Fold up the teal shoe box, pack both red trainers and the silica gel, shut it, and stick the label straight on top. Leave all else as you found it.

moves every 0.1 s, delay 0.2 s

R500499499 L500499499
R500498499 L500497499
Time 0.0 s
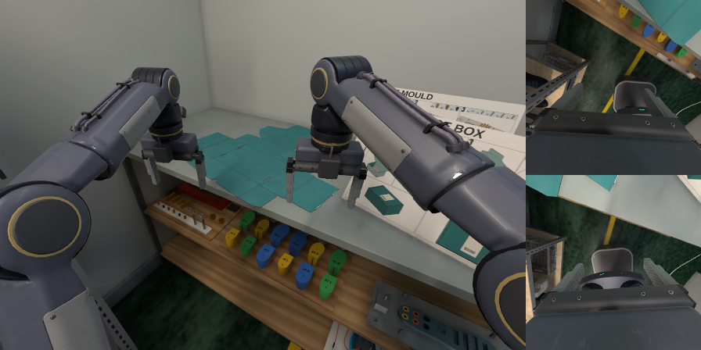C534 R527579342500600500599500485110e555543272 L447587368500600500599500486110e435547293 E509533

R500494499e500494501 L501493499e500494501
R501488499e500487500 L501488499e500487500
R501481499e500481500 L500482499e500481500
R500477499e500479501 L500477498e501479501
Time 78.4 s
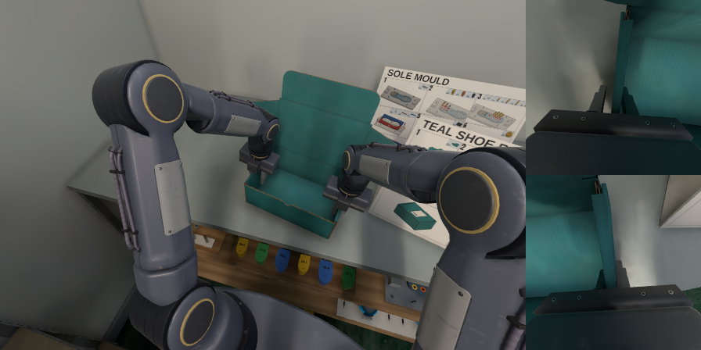C551 R553654338500600500589500454010e555545278 L493653369491599505588510455027e459546318 E523550

L497500500
L498502499
L498505499
L498509499
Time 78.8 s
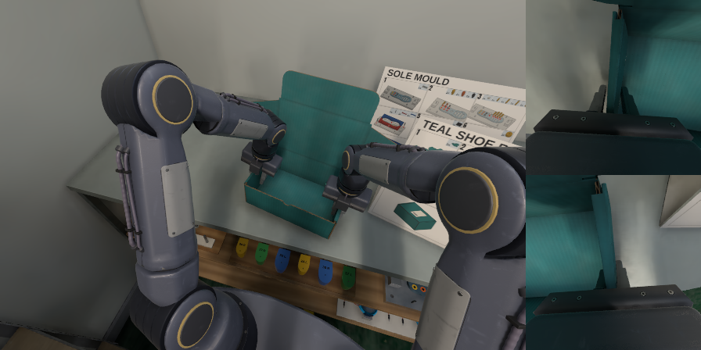C551 R553654338500600500589500454010e555545278 L493653369486599508588517455027e461546318 E523550

L497511500
L498513500
L498514500
L498514500
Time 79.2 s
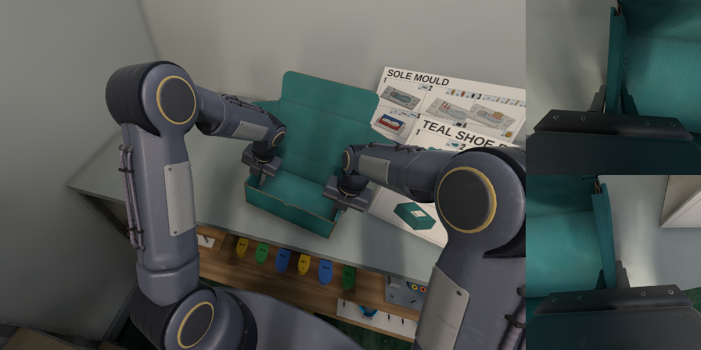C550 R553655339500600500589500454010e555545279 L493655370485599508588517455026e462547319 E523550

L498515500
L498516500
L498517500
L498518500
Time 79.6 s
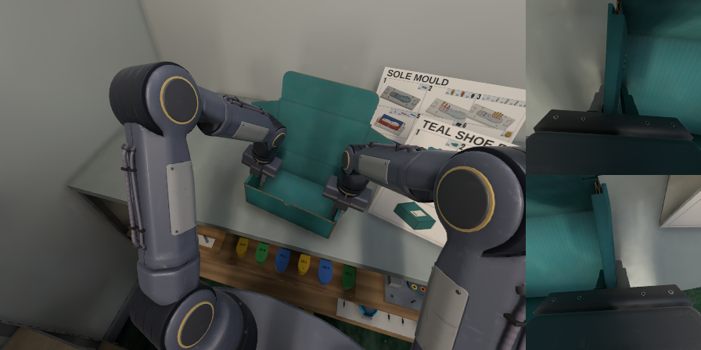C550 R553655339500600500589500454010e555545279 L493655370485599508588517455026e462547320 E523550

hold
L498516499
L498512499
L499507499
L500503498
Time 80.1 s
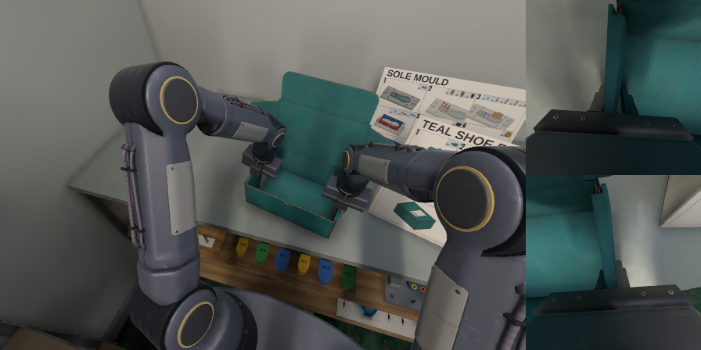C550 R553655339500600500589500454010e555545279 L493655370486599508588517455026e462547320 E523550

L500500499
L500500499
L500500499
hold
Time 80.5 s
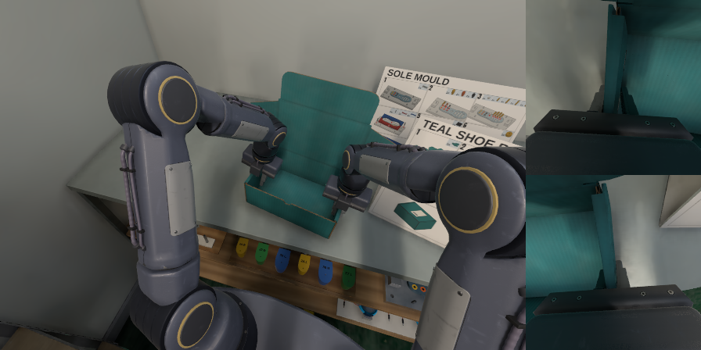C550 R553654338500600500589500454010e555545278 L493655369485599508588517455026e462547319 E523550

hold
R501499498500500500533 L500501498500500500516
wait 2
L499501499
hold
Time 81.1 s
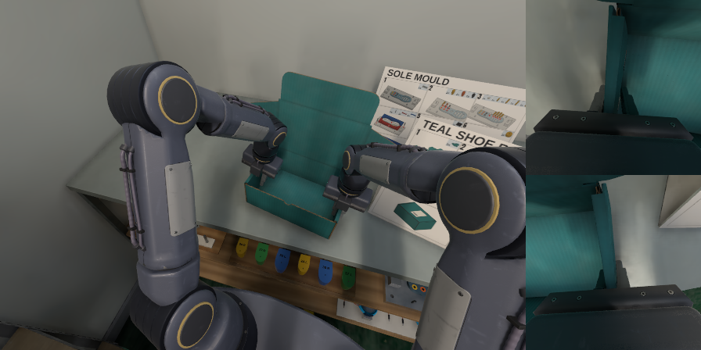C551 R553654338500600500589500454020e555545278 L493655369485599508588517455026e462547319 E523550

hold
R499494499 L500496498500500499500
R499481499 L501482498499500497500
R500465499 L502467498498500495500
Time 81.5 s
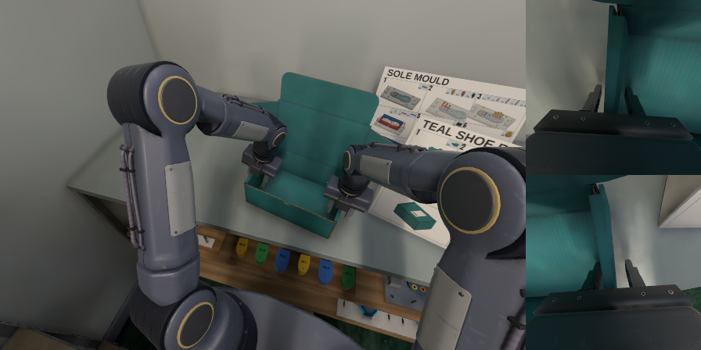C551 R553654338500600500589500454043e555545277 L493654369485599508588517455042e462547318 E523550

R500453500 L503454498497500494500
R502448499500500500533 L502448497496500493500
R507448497 L499447496496500492500
R519456491 L490451494496500493503
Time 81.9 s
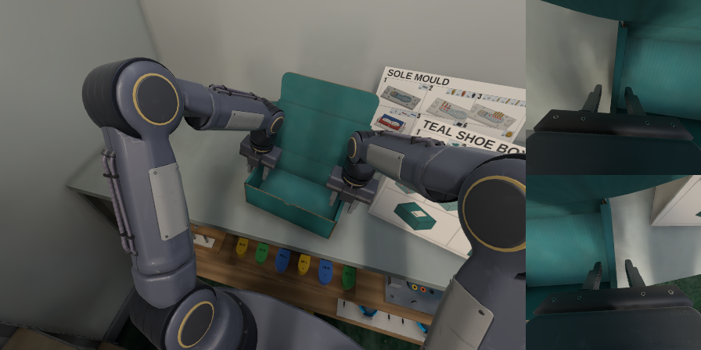C551 R553636338500600500589500454043e557540269 L494637368493600504589508455042e455542312 E523550

R538476482 L474463491498499496500
R555491474 L459473488499498498500
R562499470 L451480486499497500500
R561500471 L450483485499497500500
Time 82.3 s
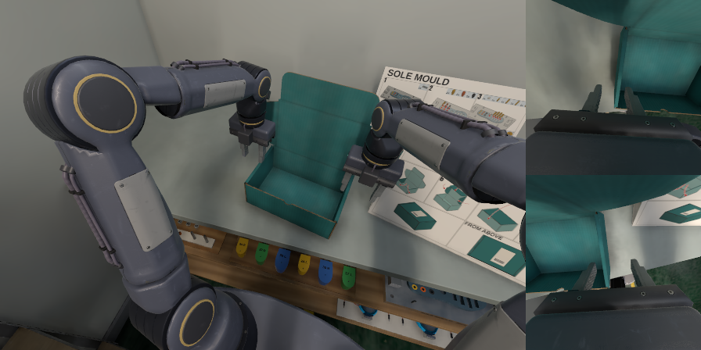C551 R568624332500600500589500454076e565536259 L484621365501600501590500456043e445538301 E523550

R561501472 L449485486500498500500
R562501471 L448484486500498501500
R562501471 L448484486500497501500
R562501471500501499500 L453485486
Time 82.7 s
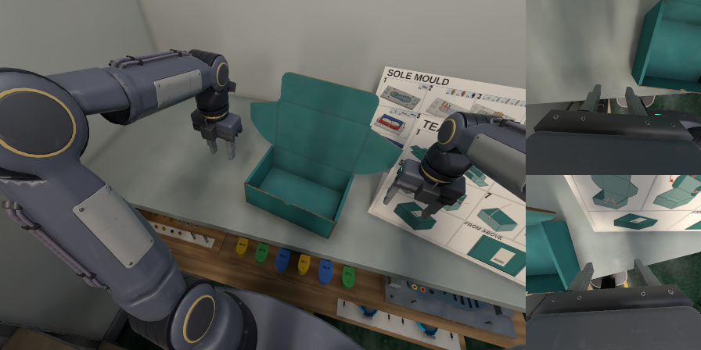C550 R594625321499600500589501454076e575536251 L463614360501600500591500459045e437536288 E523550

R561500471 L461488489500498500500
R562500471e512504499 L472491492
R562501472 L486495496
R561501472
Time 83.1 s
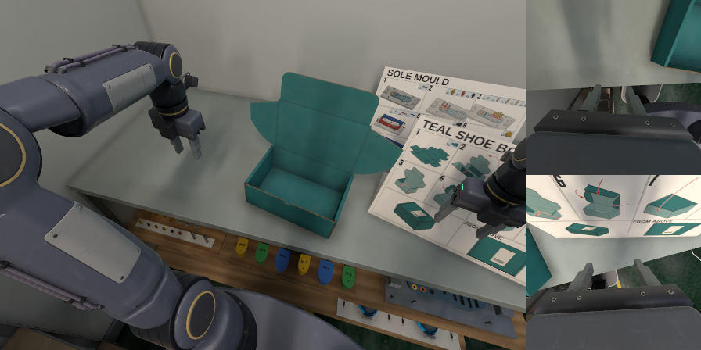C550 R620625309500600500588500453076e581537248 L446609355501600500592499462045e434536279 E523550

R561501471500501500500
R561500471
R561500471
R561500471
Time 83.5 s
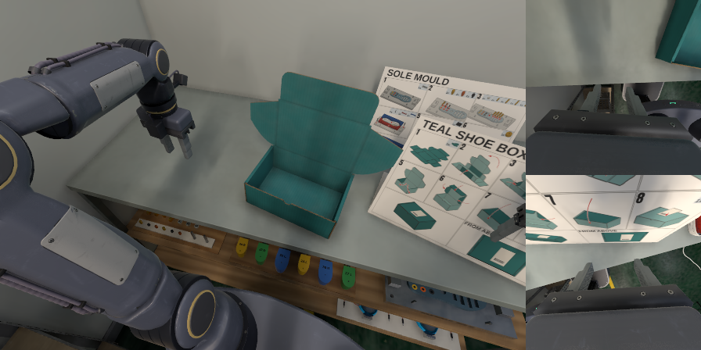C550 R646625297499600500588501452076e589541251 L445608355500600500592500462045e434536278 E523550

R563501470
R562501471
R560501472
R554500474500501499500
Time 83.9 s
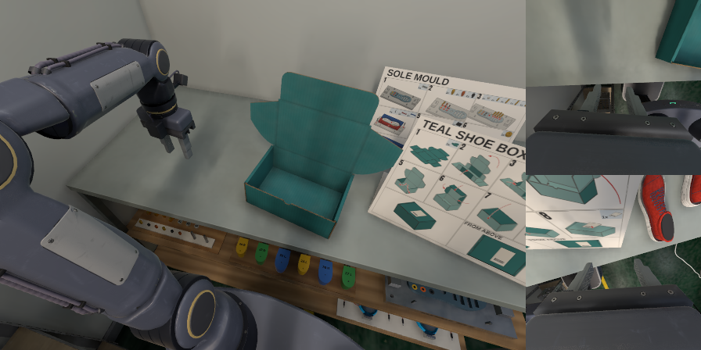C550 R672626286499600500588501453076e602550256 L445608355500600500592500462045e434536278 E523550

R544500479
R529500486
R513499493
R503498498
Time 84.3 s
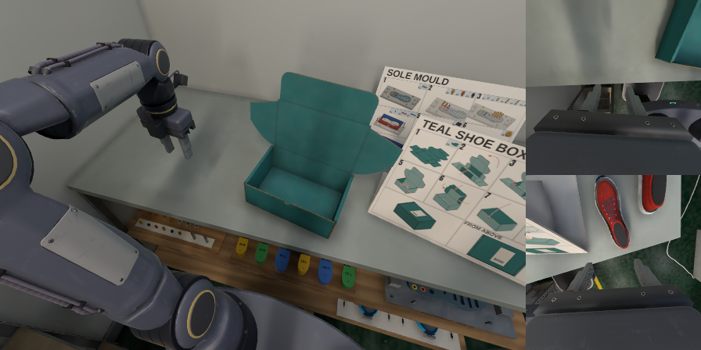C550 R691626277499600500588501452076e615563257 L445608355500600500592500462045e433536278 E523550

hold
hold
hold
hold
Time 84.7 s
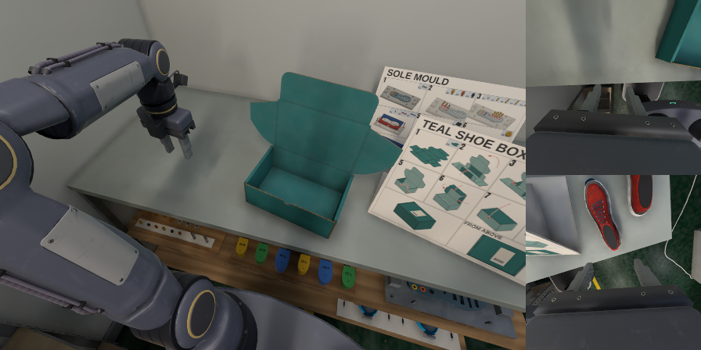C550 R692626277500600500588500452076e616564257 L445608355500600500592500462045e433536278 E523550

L498501499
hold
L498500500
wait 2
E499500
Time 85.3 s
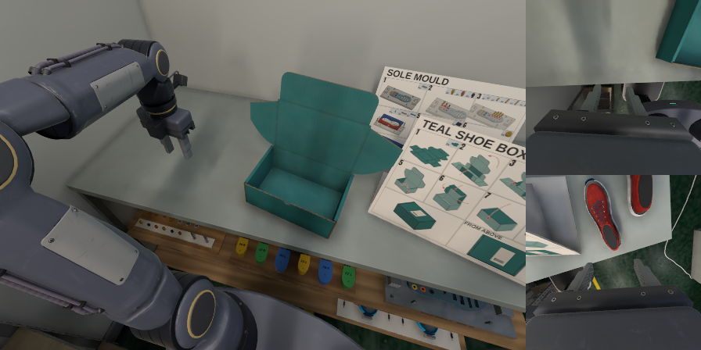C550 R692626277500600500588500452076e616564257 L445609355500600500592500462045e433536279 E523550

E486500
E459500
E425500
E394500
E377500
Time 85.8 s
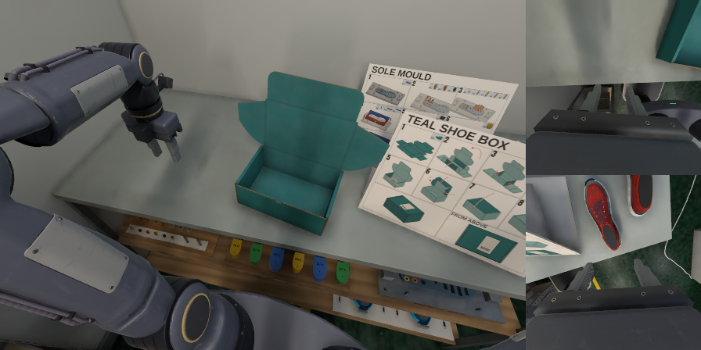C550 R684626302500600500593500464076e611564272 L428609347500600500597500474045e428536269 E515550

E376500
E394500
E427500
hold
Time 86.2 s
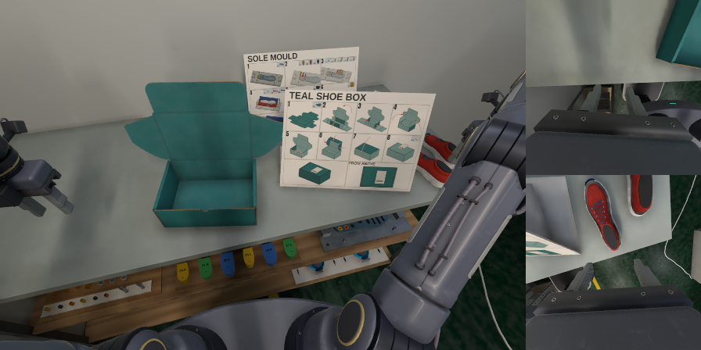C550 R620626387500600500598500517076e573564324 L378609293500600500596500528045e417536227 E484550

hold
hold
hold
hold
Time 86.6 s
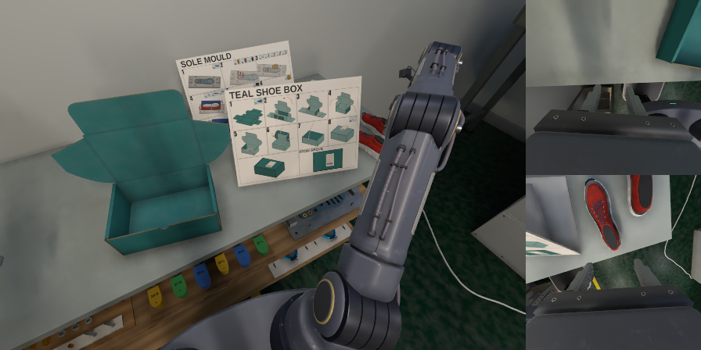C550 R605626398500600500596500526076e564564330 L373609282500600500593500537045e418536219 E479550

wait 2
B501495503
B504482509
B509467516
B512454521
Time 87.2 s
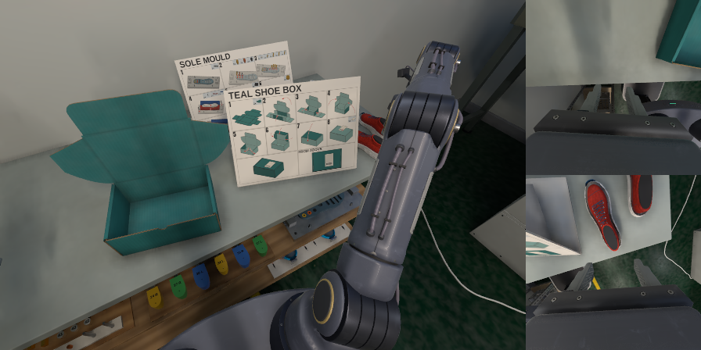C550 R605625398500600501596500526076e565564330 L373609282500600501593499537045e418536220 E479550

B514446525
B514445526
B514449525
B511459520
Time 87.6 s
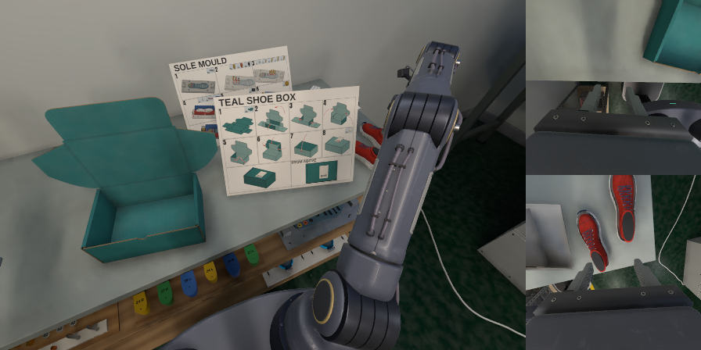C551 R604626398500600500596500526076e562564328 L373609282500600500593500537045e415536218 E479550

B507472514
B503488506
hold
hold
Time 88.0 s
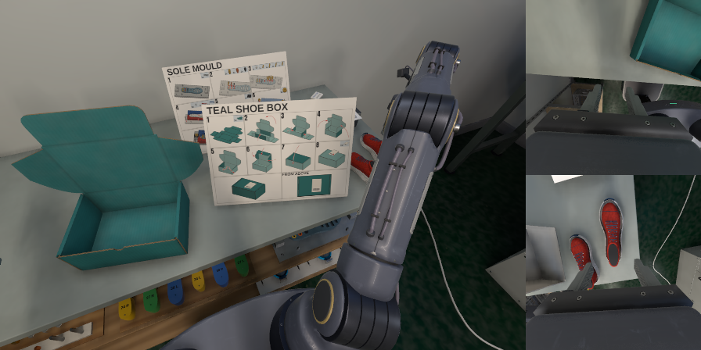C551 R604626397500600500596500526076e563563329 L372608281500600500593500537045e417536218 E479550

hold
hold
hold
hold
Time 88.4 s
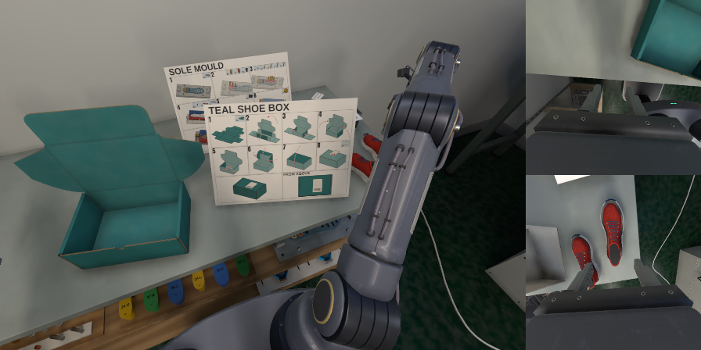C550 R605626398500600500596500526076e564564330 L373609282500600500593500537045e418536219 E479550

hold
R499513502500501500500
R499526504500502500500
R498534504500502500500
R499531503
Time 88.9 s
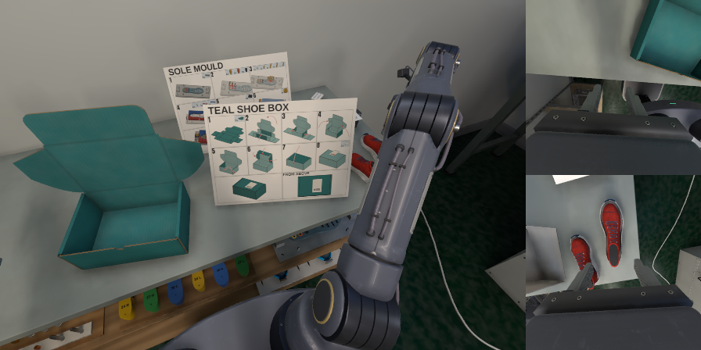C550 R604632399500600500597500525076e564566332 L373609282500600500593500537045e418536219 E479550

R499530501500501500500
R500529500
R500527499
R500524499
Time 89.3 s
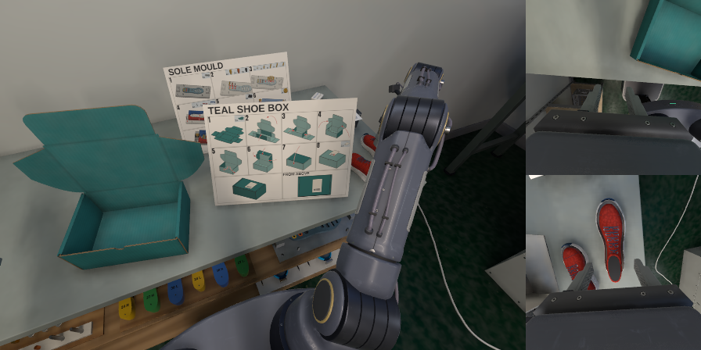C550 R604643400500600500597500524076e565569334 L373609282500600500593500537045e418536219 E479550

R500514499
hold
hold
R500498499501500500460
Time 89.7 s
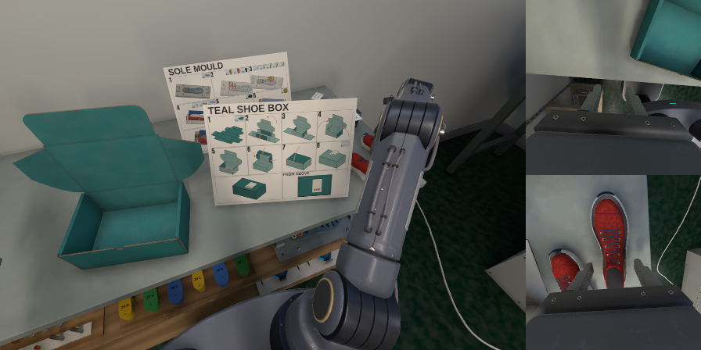C550 R604652400500600500597500524076e565571336 L373609282500600500593500537045e418536219 E479550

R500498499500500500460
R499499499500500500460
hold
R500499499
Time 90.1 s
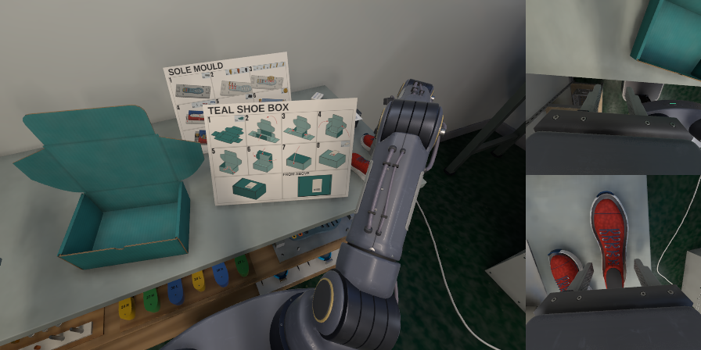C550 R604651400500600500597500524076e565571336 L373609282500600500593500537045e418536219 E479550

R500498499500500500460
R500499499500500500473
hold
hold
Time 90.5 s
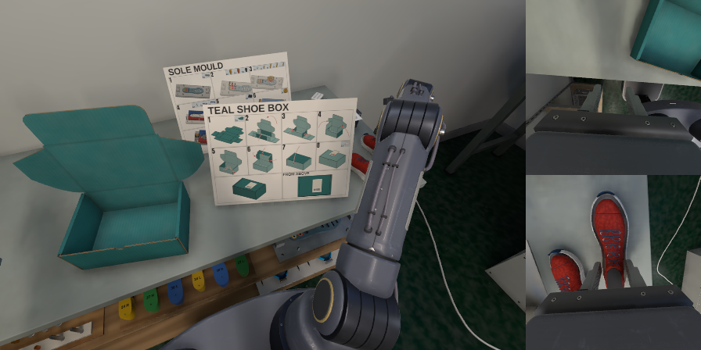C550 R604651400500600500597500523036e565571335 L373609282500600500593500537045e418536219 E479550

hold
hold
R500499499500500500490
hold
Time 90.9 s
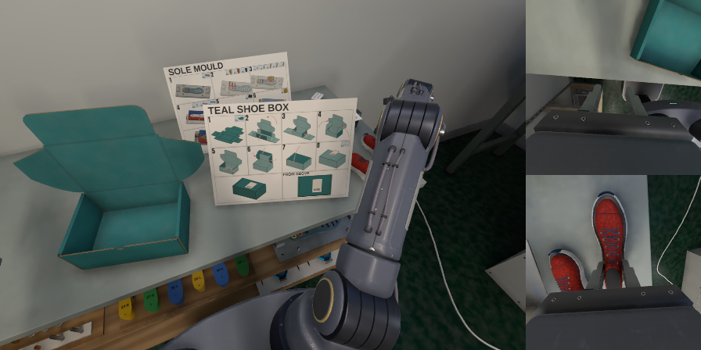C550 R604651400500600500597500524031e565571335 L373609282500600500593500537045e418536219 E479550

hold
R500484498
R499467497
R498450496
R496444493500502500500
R487447483500508500500
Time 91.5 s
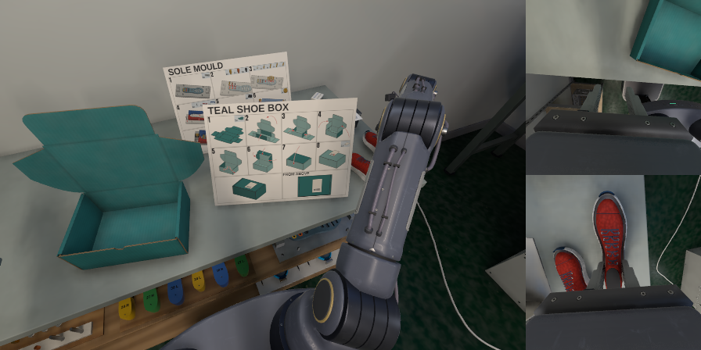C550 R604640399500600500597500524030e564567333 L373609282500600500593500537045e418536219 E479550

R477454470500516500500
R467466457500524500500
R461476449500529500500
R458481447500530500500
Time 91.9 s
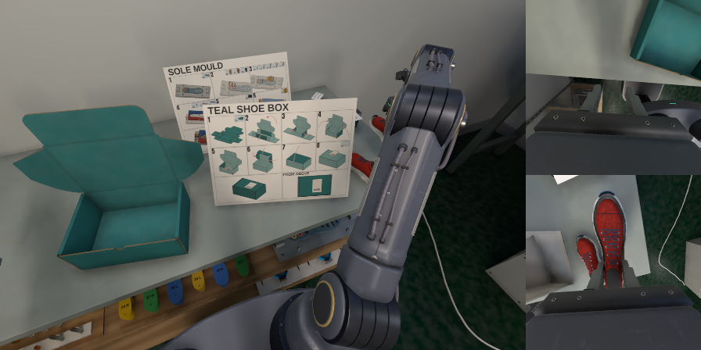C550 R596622388500600500600500503030e559551320 L373609282500600500593500537045e418536219 E479550

R457482447500530500500
R454483449500529501500
R452486452499528501500
R447488456499527501500
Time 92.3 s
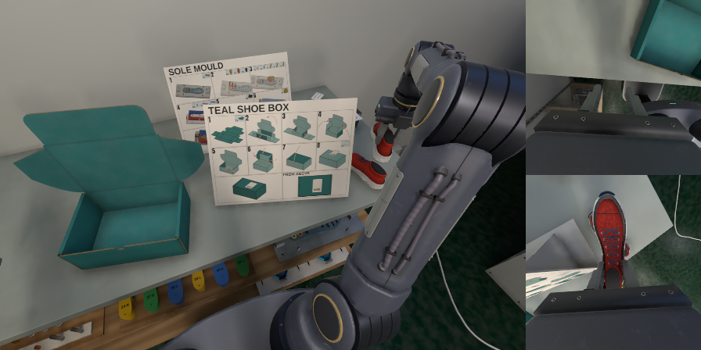C550 R578614367500600501592500461030e558537293 L373609282500600500593500537045e418536219 E479550

R443490461499526500500
R440494469500523500500
R435497475500521500500
R432500481500519500500
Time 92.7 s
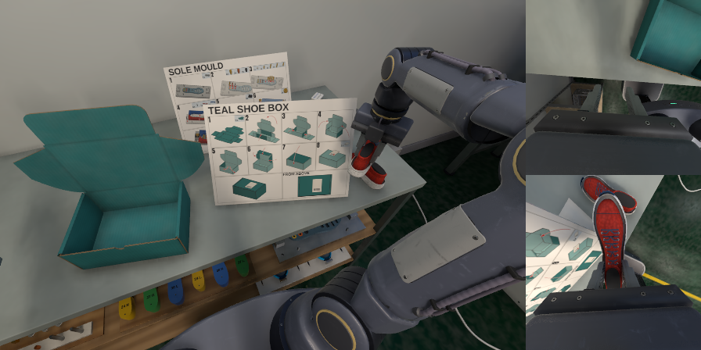C550 R555611351500600500572500430030e568537275 L373609282500600500593500537045e418536220 E479550

R432502485500518501500
R431505489500516501500
R432506492500514501500
R431507493500512501500
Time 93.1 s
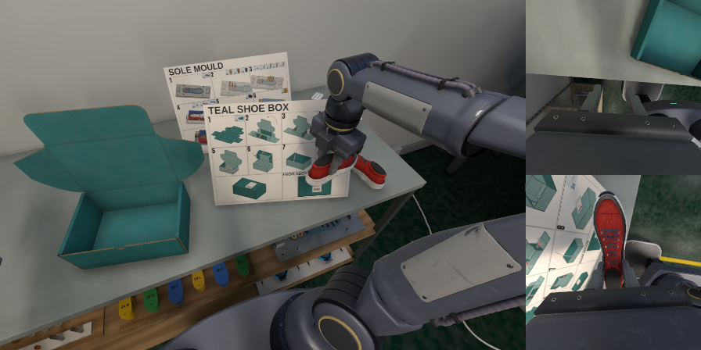C550 R527612344501600500551500414030e566536279 L373609282500600500593500537045e418536220 E479550

R431507493500511501500
R430507492500510500500e457495522
R431506492500510500500e452497519
R432505491500508501500
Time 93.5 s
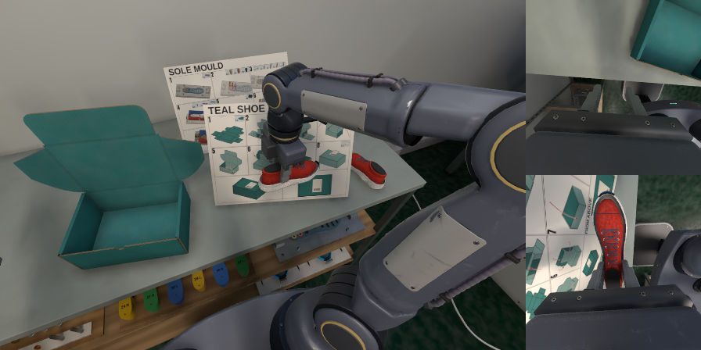C550 R498615341501600500536500407030e552534288 L373609282500600500593500537045e418536219 E479550

R432505489500507501500
R432504488501506501500
R431504488501506501500
R431504489500505501500
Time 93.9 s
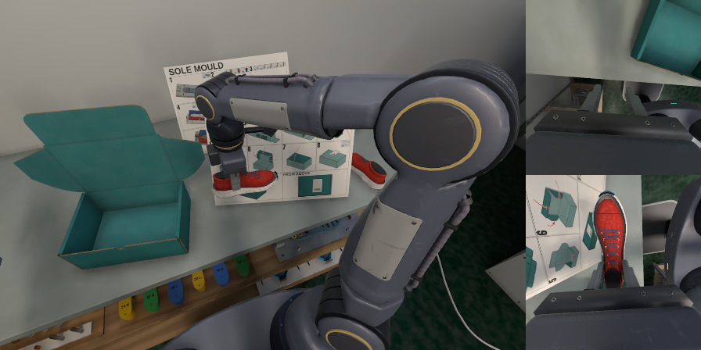C550 R474617337501600500527499404030e531535294 L373609282500600500593500537045e418536219 E479550

R432504489500504500500
R433504491500503500500
R433505493500503501500
R435505496
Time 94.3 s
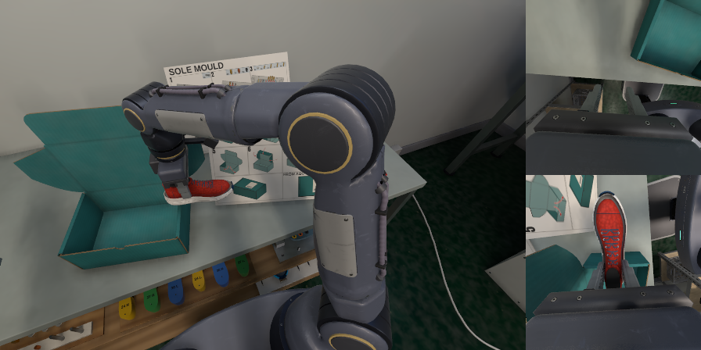C550 R441619332501600500520500402030e508541296 L373609282500600500593500537045e419536219 E479550

R437505497501502501500
R449504498
R464503499
R483501500
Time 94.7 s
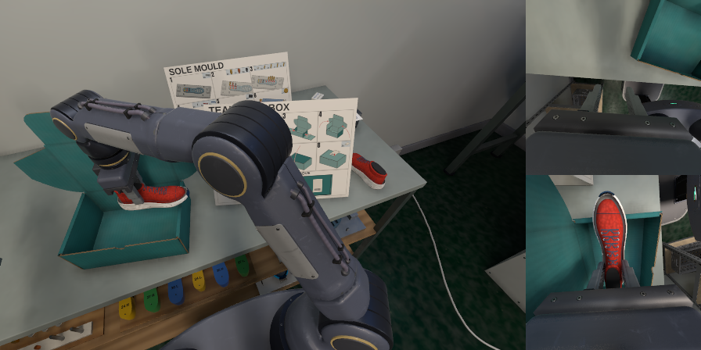C550 R416622330501600500517500401030e487555298 L373609282500600500593500537045e419536219 E479550

R495500500
hold
hold
hold
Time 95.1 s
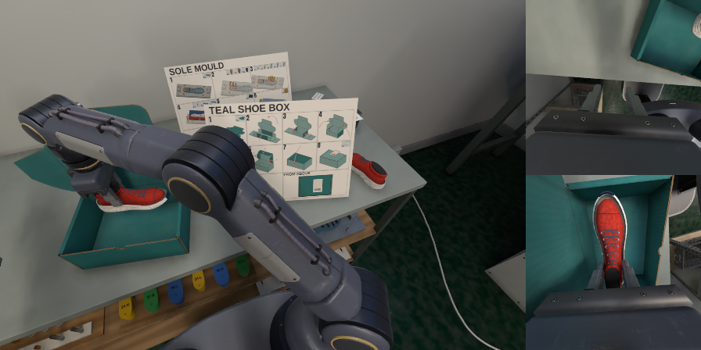C550 R411622330500600500517500401030e482559298 L373609282500600500593500537045e419536219 E479550

hold
R503498500
hold
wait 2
R502510500
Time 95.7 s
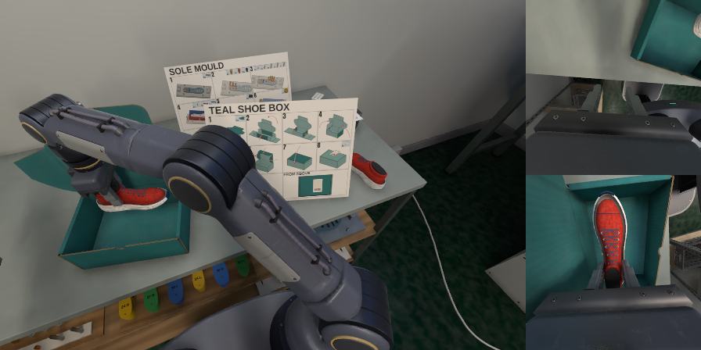C550 R411622330500600500517500401030e483558298 L373609282500600500593500537045e419536219 E479550

R502522500
R503532500
R502534500
R502532500
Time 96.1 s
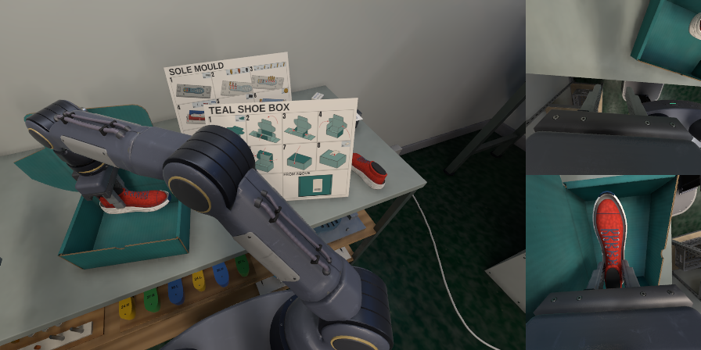C550 R411630330500600500517500401030e482559299 L373609282500600500593500537045e419536219 E479550

R502528499
R502525499
R501524499
R501521500
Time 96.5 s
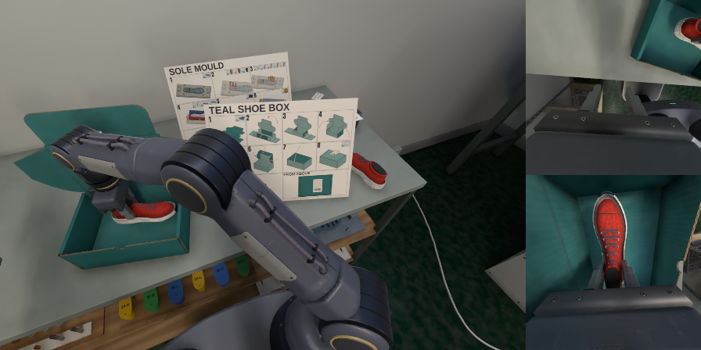C550 R411643330500600500517500401030e480562299 L373609282500600500593500537045e419536219 E479550

R501519500500501500520
R502511500
R502503499500500500500
hold
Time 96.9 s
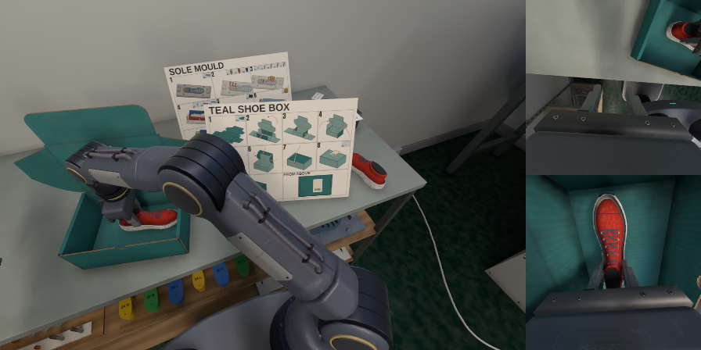C550 R411651330500600500516500401030e479564300 L373609282500600500593500537045e419536219 E479550

hold
hold
hold
hold
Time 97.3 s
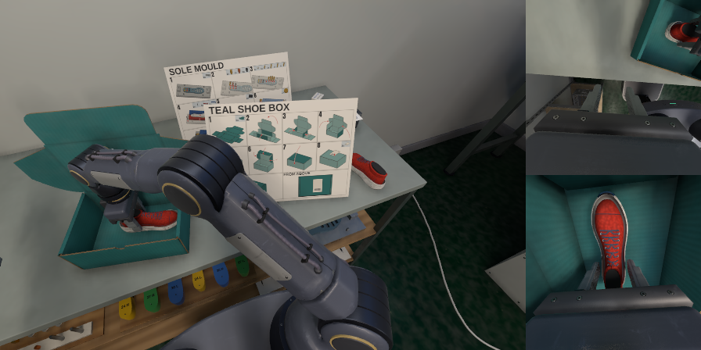C550 R412651330500600500517500401050e478564300 L373609282500600500593500537045e419536219 E479550

R501485500
R501468500
R502450499
R507444499500498500525
R525453499500492500500
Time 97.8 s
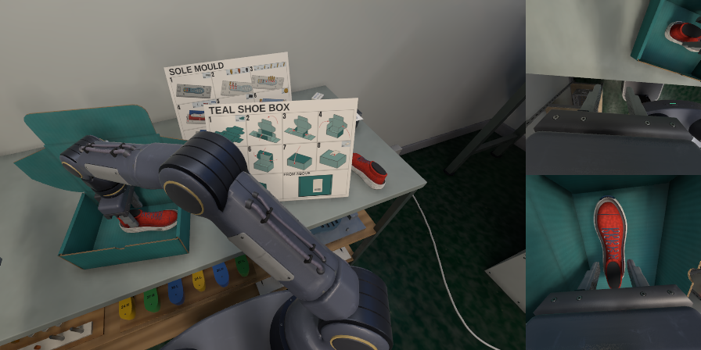C550 R412637330500600500517500401050e481561299 L373609282500600500593500537045e419536219 E479550

R546467498500485500500e543465501
R561482498500480500500
R566490499500478500500
R567494500499478499500
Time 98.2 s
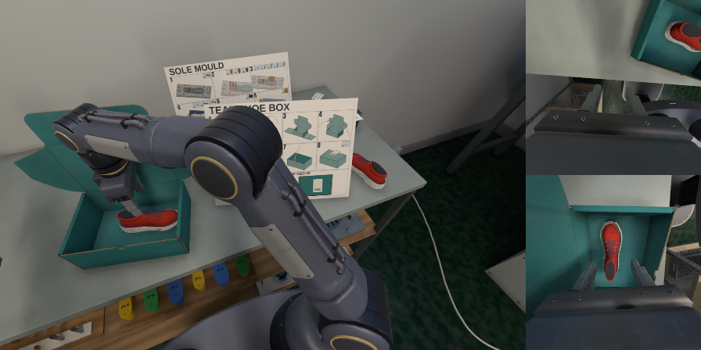C550 R428625330500600501535501406075e497547298 L373609282500600500593500537045e419536219 E479550

R566495501499478499500
R568495505500478499500
R567496507500479500500
R567496510500479500500
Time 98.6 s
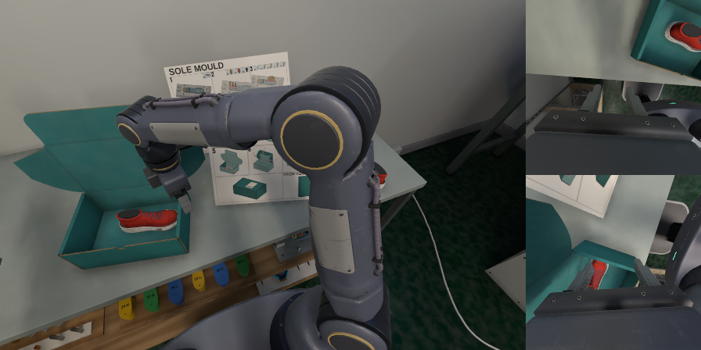C550 R459623332500600500566500425075e521537298 L373609282500600500593500537045e418536219 E479550

R566498513500479499500
R566499516500479499500
R566500518500480499500
R564500519500481499500
